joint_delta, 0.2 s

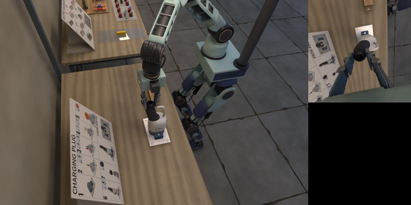R joints -5 44 54 76 145 -77 143, 494 335 257, 0 0 -100, -100 -9 0, 37. Torso joints 390. Base. Camera 646 880 999, -18 -58 -79, -97 24 4

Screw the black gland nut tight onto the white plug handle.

R485490469495526502690492 B500500500
